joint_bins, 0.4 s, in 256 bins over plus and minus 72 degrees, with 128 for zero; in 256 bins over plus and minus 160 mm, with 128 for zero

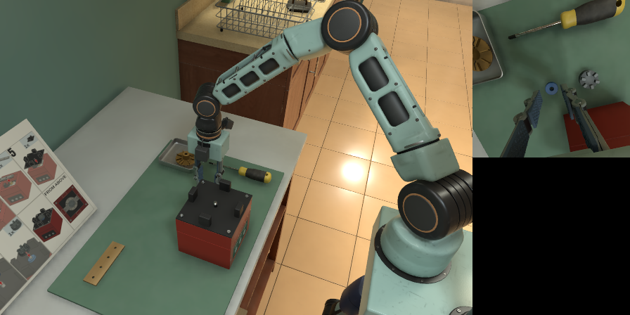R joints 41 51 37 95 -39 48 -77, 545 -132 55, 0 0 -100, -100 -1 0, 41. Torso joints 430. Base. Camera 223 575 855, 24 -70 -67, -93 -36 5

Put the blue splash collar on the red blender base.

127 131 125 128 126 124 129 75 128 128 128 128
